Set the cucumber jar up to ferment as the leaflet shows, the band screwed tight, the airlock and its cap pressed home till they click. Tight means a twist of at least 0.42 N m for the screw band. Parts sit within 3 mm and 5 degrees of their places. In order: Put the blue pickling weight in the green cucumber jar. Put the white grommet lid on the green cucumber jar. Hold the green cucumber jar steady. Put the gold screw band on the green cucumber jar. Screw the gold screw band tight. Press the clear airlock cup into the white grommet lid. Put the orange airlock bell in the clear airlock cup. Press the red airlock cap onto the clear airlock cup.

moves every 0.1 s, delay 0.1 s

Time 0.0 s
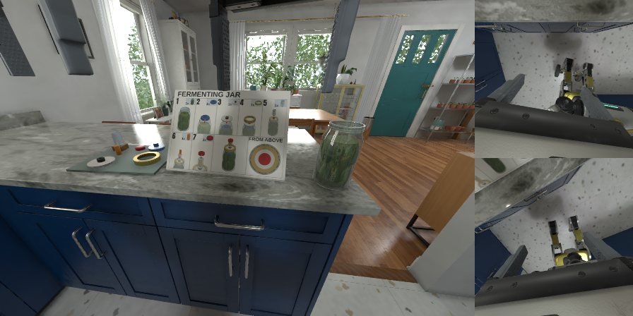C526 R509503302500600500594500466110e552475250 L443499303500600500594500466110e404478253 E520526

hold
R500498500 L500498500
R500494500e500494500 L500494500e500494500
R500489500e501487500 L500489500e500488500
R500483500e501482500 L500483500e499482500
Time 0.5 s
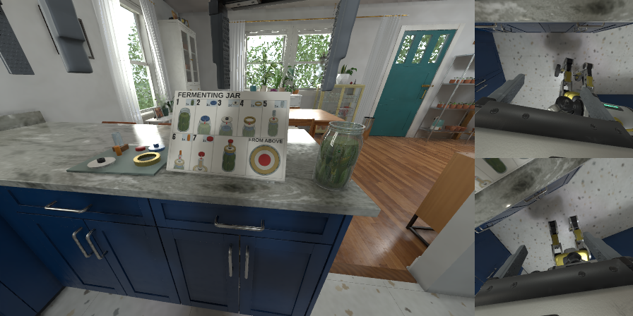C526 R509503301500600500594500466110e551476250 L443498303500600500594500466110e404479253 E520526

R500479500e499480500 L500478500e500479500
R500474500e497479501 L500474500e502477500
R500475500e498479501 L500475500e502478500
R500477500e499479500 L500477500e501478500
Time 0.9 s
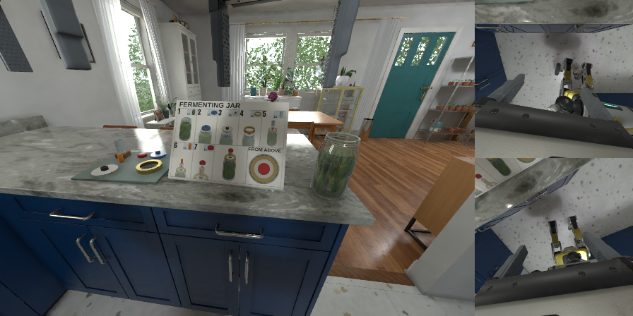C526 R509501301500600500594500466110e551476250 L443497303500600500594500466110e404479253 E520526

R500479500e499479500 L500479500e500479500
R500480500e500479500 L500480500e499480500
R500480500e501479500 L500480500e499480500
R500479500e500479500 L500480500e500479500
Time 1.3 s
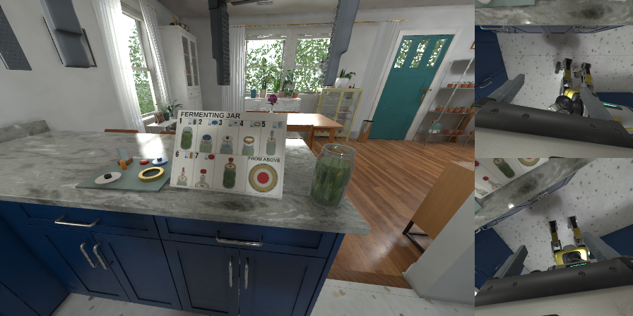C526 R509501301500600500594500466110e551476250 L443497303500600500594500466110e404479253 E520526

R500479500e500480500 L500479500e500479500
R500480500e500480500 L500480500e500480500
R500481500e500480500 L500481500e500480500
R500480500e500480500 L500481500e500480500
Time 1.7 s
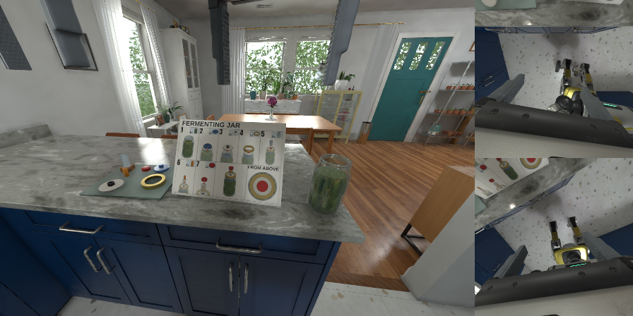C526 R509501301500600500594500466110e551476251 L443497303500600500594500466110e404479253 E520526

R500479500e500480500 L500479500e500480500
R500481500e501480500 L500480500e500480500
R500481500e500480500 L500480500e500480500
R500480500e500480500 L500481500e500480500
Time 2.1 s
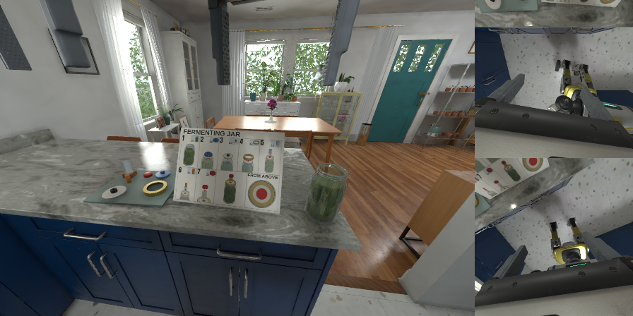C526 R509501301500600500594500466110e551475251 L443497303500600500594500466110e404477253 E520526

R500481500e501480500 L500481500e499480500
R500484500e503479500 L500484500e498481500
R500489500e503482499 L500489500e497485500
R500495500e502491499 L500495500e498493500
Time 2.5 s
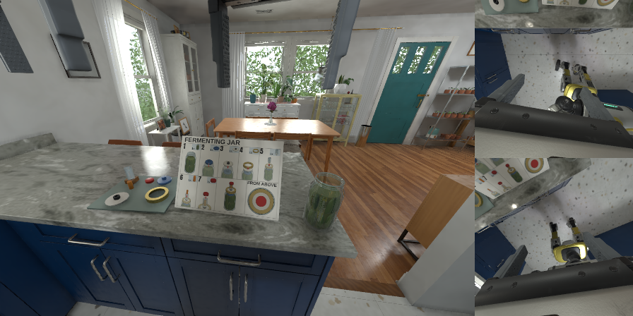C526 R509502301500600500594500466110e551475250 L443498303500600500594500466110e404478253 E520526

Le500498500
hold
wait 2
B501500502
B507500511
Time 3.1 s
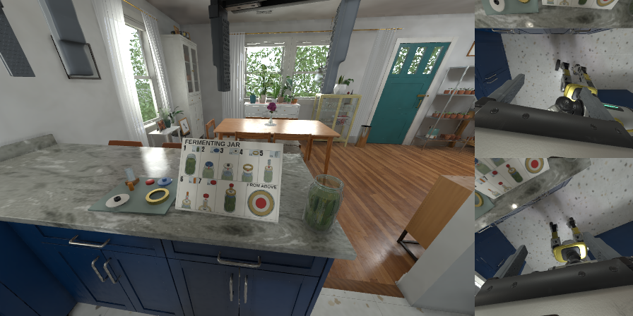C526 R509503301500600500594500466110e552475250 L443499303500600500594500466110e403478253 E520526

B515500525
B524501540
L499501502 B532502552
R499500502 B538502562
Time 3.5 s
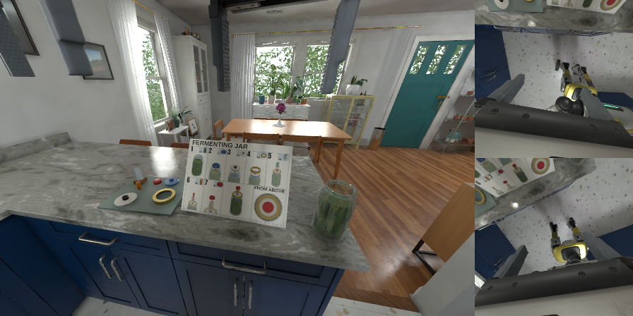C526 R509503301500600500594500466110e552475251 L443499303500600500594500466110e403478253 E520526

B542502568
B544503572
B544503572
B542503569
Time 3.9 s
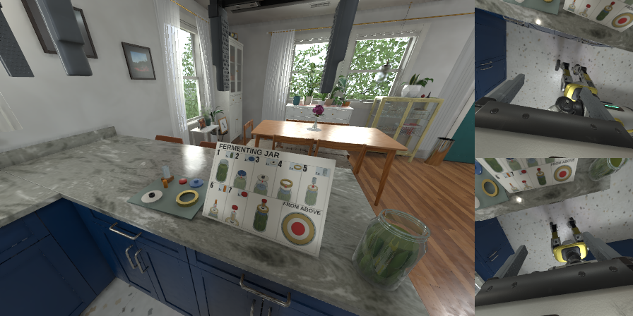C526 R509503302500600500594500466110e551475250 L442499303500600500594500466110e403478253 E520526

B537502562
B532502553
B525501541
B516501527
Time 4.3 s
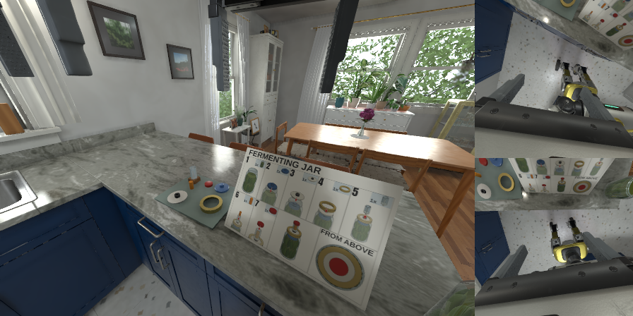C526 R509503302500600500594500466110e551475250 L442499303500600500594500466110e403478253 E520526

B507500512
L501499498 B501500497
R501499498 B499500483
B500500470
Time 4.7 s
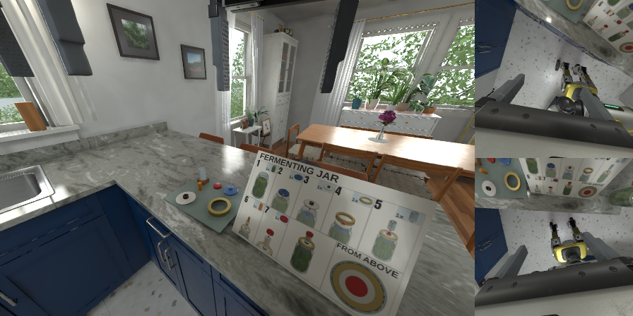C526 R509503302500600500594500466110e552475250 L443499303500600500594500466110e403478253 E520526

L501500502 B500500458
R501501501 B500500447
R501500499 B500500438
B501500432
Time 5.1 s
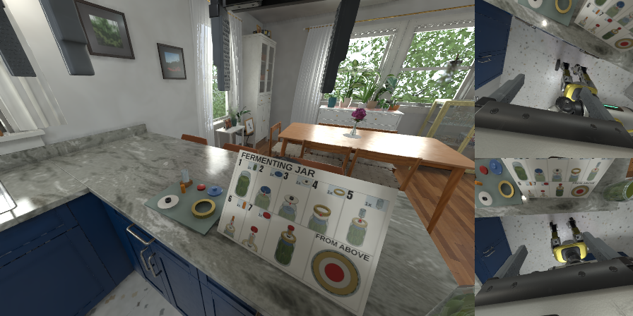C526 R509503302500600500594500466110e553475249 L443499303500600500594500466110e404478255 E520526

R501500500 L501500500 B501500427
B500500425
B500500425
B500500428
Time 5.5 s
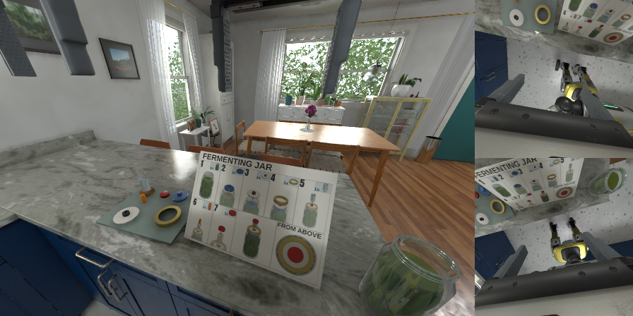C526 R509503301500600500594500466110e552475250 L443499303500600500594500466110e404478253 E520526

B500500434
B500500442
B500500451
B500500463
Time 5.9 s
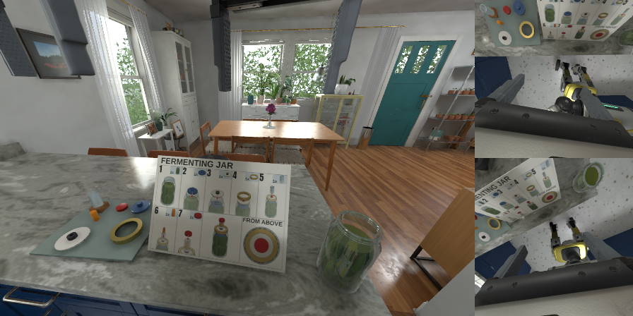C526 R509503301500600500594500466110e552475250 L443499303500600500594500466110e404478253 E520526

R499500500 L499500500 B500500476
B500500489
R498500500 L498500499
hold
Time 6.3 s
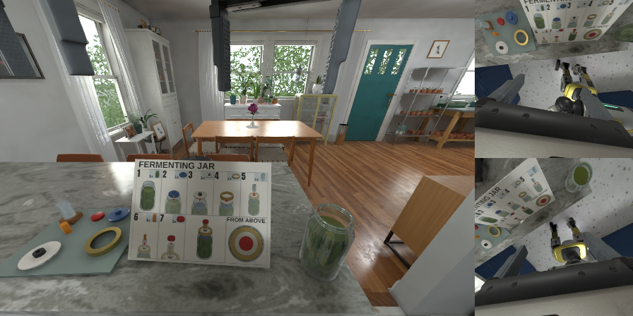C526 R509503301500600500594500466110e552475250 L443499303500600500594500466110e404478253 E520526

hold
hold
hold
E510513
E527535
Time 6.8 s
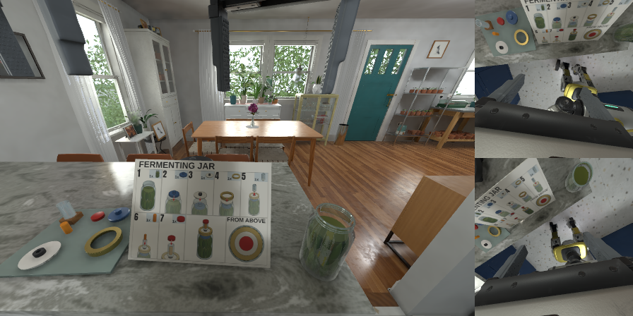C526 R509503301500600500594500466110e552475250 L443499303500600500594500466110e403478253 E520526

E543554
E545556
E531539
hold
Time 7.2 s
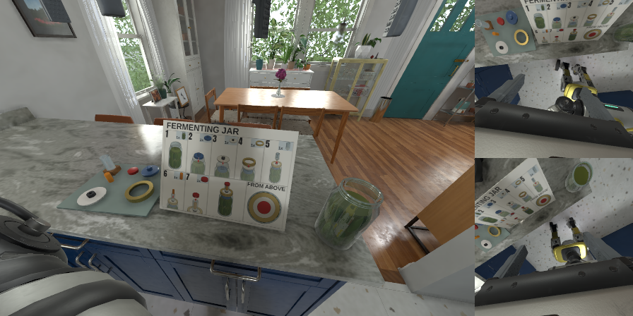C538 R521498300500600500587500451110e555471243 L456494312500600500587500451110e409474270 E529538

hold
hold
hold
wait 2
R511501497500501500500 L494510505501499499500e489511509
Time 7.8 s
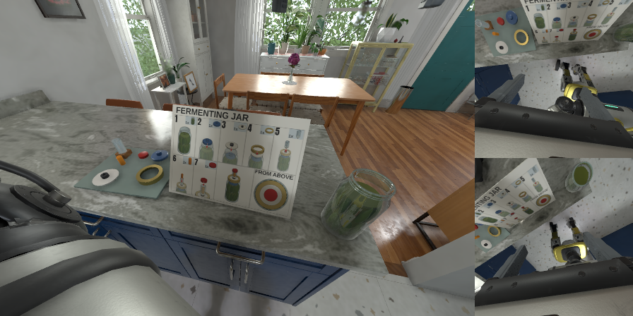C540 R523497300500600500586500448110e555470241 L459493314500600500586500448110e410473273 E531540

R524502494500503500500e525501494 L488521511502498499500e479520513
R536503491500505500500 L482531517503497498500
R544505488500506500500 L479538520504497498500e473527505
R548506485500507500500 L476541522505496498500e472531503
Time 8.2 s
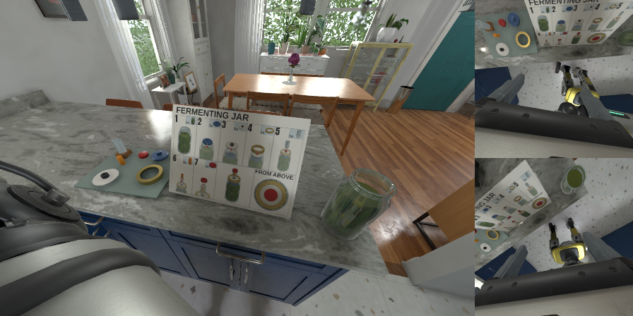C540 R532498297500600500583500445110e565470238 L454501319502600503587500451110e403480277 E531540

R548507483500507500500 L475541523505496497497e473536506
R547508482500506500500 L475542525505496497500e475540508
R546510482500506500500 L475542526505495498494
R546511480499506500500 L475541526505495499500
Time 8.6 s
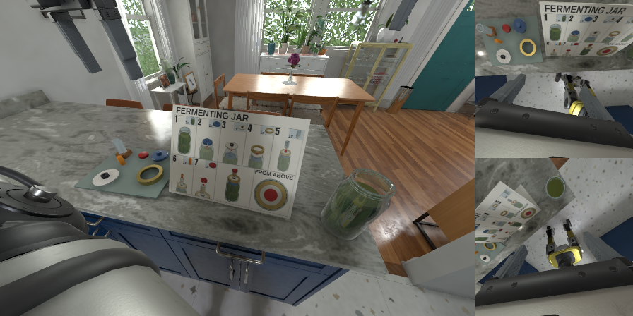C540 R553502291500600501578501437110e580471228 L443519329506599510590499456107e391495279 E531540

R545513478499507500500e528510473 L476540526505495499492e486535501
R543515477500507499500e525510470 L476540527505495499500e490522493
R542516475500506499500e525513470 L475540527504494499490e493512488
R540517474500506500500e524516470 L474540528504493499500
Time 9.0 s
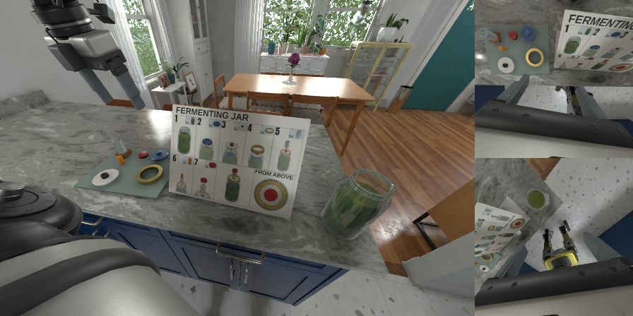C540 R573507281500600500571500429110e593475216 L433537340508598518593500462093e385510280 E531540

R539519473499507500500e523518469 L474540529504493499489
R537521472499507500500e521519469 L474539529503493499500
R535523470500507500500e519522468 L474539529502492500488
R532524469500508499500 L475540529502490500500
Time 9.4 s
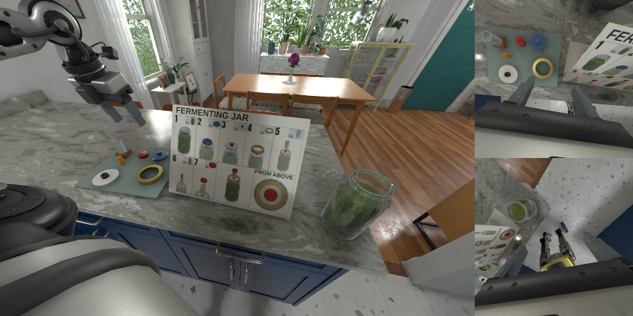C540 R590516270499600500563500423110e604483202 L423555353508597523596499471072e383513278 E531540

R529526468500508499500 L476540529501489500492
R526527468499508500500e518535471 L476540529499489501500
R522525469499507500500 L478541530498488501500
R515521476500506500500 L481542531496485501500
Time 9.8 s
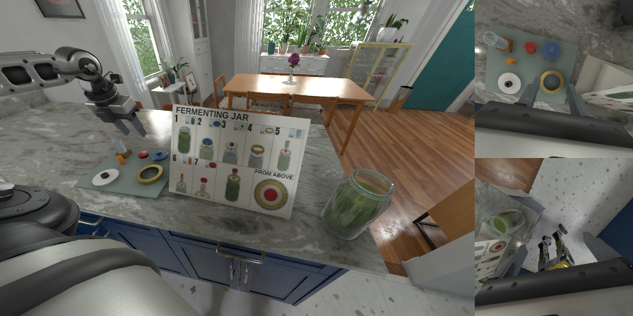C540 R602527256500600500554500416110e612496188 L413572365504597524599499485052e384517285 E531540

R509515483500504500500 L485541531493482501500
R504507492 L495538532489479500500
L505534531487478499497
R500500500 L512524523488481498500
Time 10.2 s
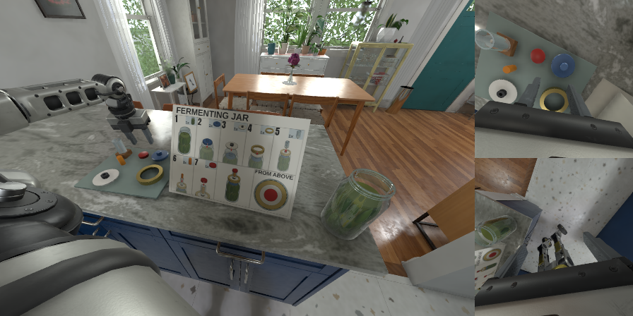C540 R607534248500600501549501413110e614505181 L408590379499599514600499510052e391532301 E531540

L514512515491486499500
L508503507495492500500
hold
hold
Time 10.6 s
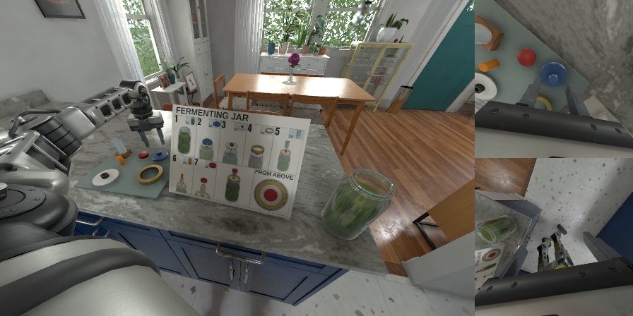C540 R607534248500600500549500413110e614505181 L413597386500600500595500530049e404544315 E531540

hold
L500500500
hold
hold
L500513498
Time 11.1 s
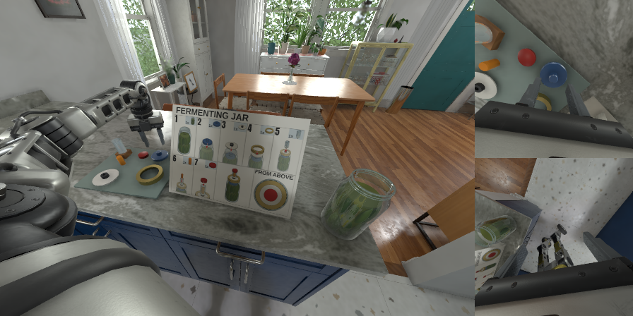C540 R607534248500600500549500413110e614505181 L413597386500600500595500530049e404544315 E531540

L500525497501500499500
L499526498
L499520499
L500513500
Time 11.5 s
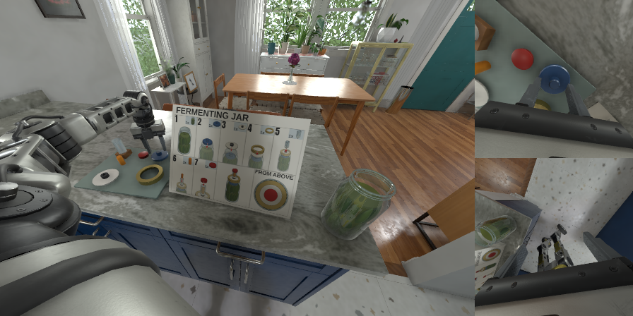C540 R607534248500600500549500413110e614505181 L413606385501600500595499530049e403546313 E531540

L500506501
hold
hold
L500500500500500500460
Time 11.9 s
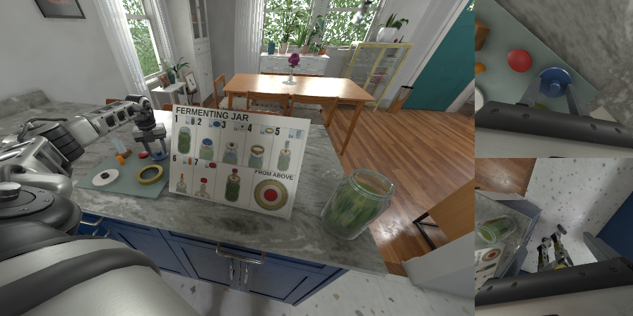C540 R607534248500600500549500413110e614505181 L413608385501600500595499530049e404547314 E531540

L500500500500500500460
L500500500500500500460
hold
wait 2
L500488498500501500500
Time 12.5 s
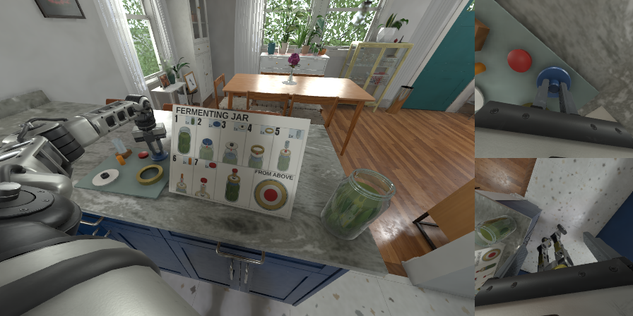C540 R607534248500600500549500413110e614505181 L413608385500600500595499530021e404547314 E531540

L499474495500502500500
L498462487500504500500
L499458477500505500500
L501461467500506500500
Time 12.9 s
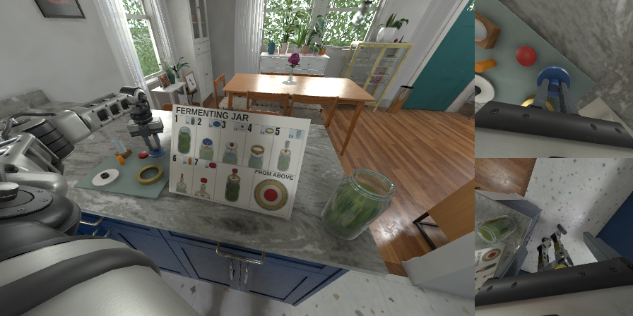C540 R607534248500600500549500413110e614505181 L413601384500600501596500528022e400543311 E531540

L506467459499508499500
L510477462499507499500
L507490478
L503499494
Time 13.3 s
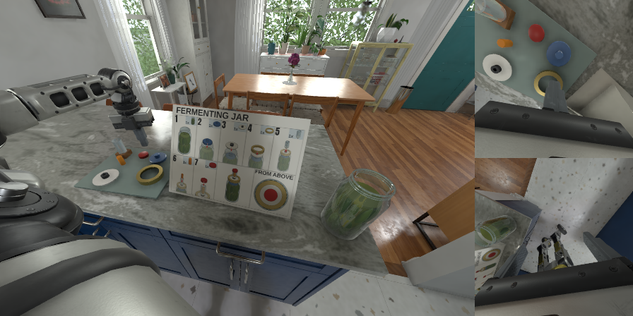C540 R607534248500600500549500413110e614505181 L415584368500600501598500517000e390529299 E531540

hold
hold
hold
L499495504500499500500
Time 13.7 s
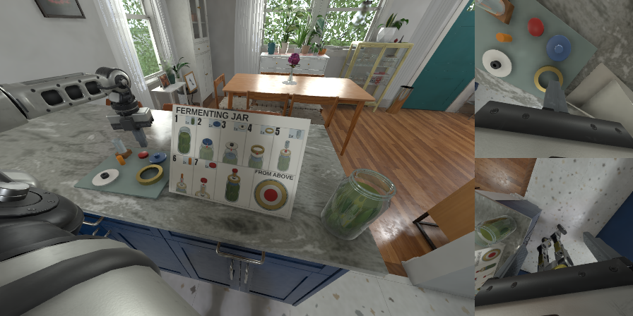C540 R607534248500600500549500413110e614505181 L415584366500600501599499517000e389528298 E531540

L498492510500498500540
L497500519500496500540
L496513525500494500540
L496524527500492501540
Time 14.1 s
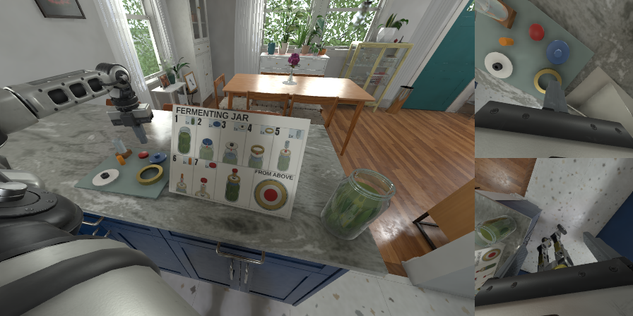C540 R607534248500600500549500413110e614505181 L415582369501600501598499519000e391532302 E531540

L496528524500492501540
L497525516500494501522
L498519508
L499510503501499500500
